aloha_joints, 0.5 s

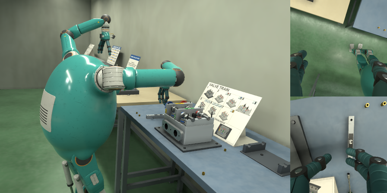R joints 92 39 -68 82 90 -95 -9, 504 -70 988, 0 -1 -100, 32 95 -1, 29, tips 0 -24 145, 12 23 146, -12 22 147. L joints 146 99 -107 95 -62 115 -65, 337 430 1255, 0 0 -100, 0 -100 0, 126, tips 0 75 145, 12 -74 147, -12 -74 147. Torso joints 484. Base. Camera -558 -1203 1400, 61 76 -24, 79 -61 7
[2.555, 1.736, -1.860, 1.651, -1.087, 2.007, -1.134, 1.00, 0.000, 0.075, 0.145, 0.012, -0.074, 0.147, -0.012, -0.074, 0.147, 1.604, 0.674, -1.183, 1.436, 1.571, -1.650, -0.160, 0.23, 0.000, -0.024, 0.145, 0.012, 0.023, 0.146, -0.012, 0.022, 0.147, 0.484, 0.000, 0.000, 0.000]

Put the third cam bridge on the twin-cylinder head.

[2.555, 1.737, -1.860, 1.651, -1.086, 2.007, -1.134, 1.00, 0.000, 0.075, 0.145, 0.012, -0.074, 0.147, -0.012, -0.074, 0.147, 1.537, 0.521, -1.236, 1.306, 1.470, -1.550, -0.146, 0.23, 0.000, -0.023, 0.145, 0.012, 0.023, 0.146, -0.012, 0.022, 0.146, 0.484, 0.000, 0.000, 0.000]
